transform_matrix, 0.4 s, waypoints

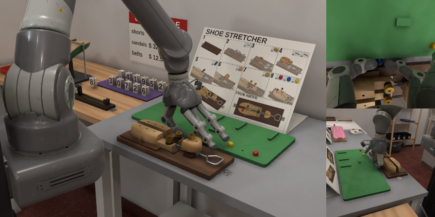R 499 73 12, 8 -12 -99, 22 -97 13, 17, tips 0 -21 157, 30 125 157, 0 20 160, -30 124 157. Camera -159 -745 547, 53 75 -39, 82 -57 1
matrix: 0.973 0.218 0.075 0.499 0.226 -0.967 -0.120 0.073 0.047 0.134 -0.990 0.012; gripper: 0.017; thumb: 0.000 -0.021 0.157; index: 0.030 0.125 0.157; middle: 0.000 0.020 0.160; ring: -0.030 0.124 0.157

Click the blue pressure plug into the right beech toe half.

matrix: 0.972 0.226 0.068 0.499 0.233 -0.964 -0.125 0.073 0.038 0.137 -0.990 0.011; gripper: 0.005; thumb: 0.000 -0.016 0.158; index: 0.030 0.125 0.156; middle: 0.000 0.012 0.160
